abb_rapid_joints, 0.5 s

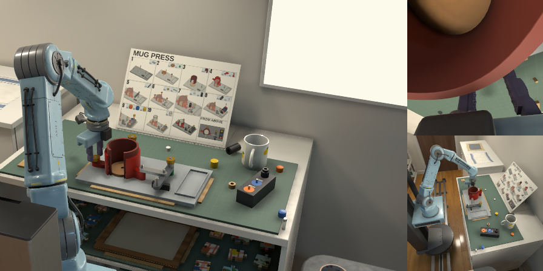R joints -37 27 -32 109 4 57 83, 512 100 922, 0 0 -100, -97 24 0, 35. Torso joints 442. Base. Camera -823 -572 1762, 86 22 -46, 27 -96 5
MoveAbsJ [-36.7,27.1,-32.2,109.3,4.0,56.9,83.5], vmax, fine, tool0;
g_MoveTo 34.5;
Set_torso [442.3];
Set_base [0.0,0.0,0.0];

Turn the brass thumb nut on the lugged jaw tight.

MoveAbsJ [-27.9,24.8,-18.0,109.5,-4.2,54.9,42.1], vmax, fine, tool0;
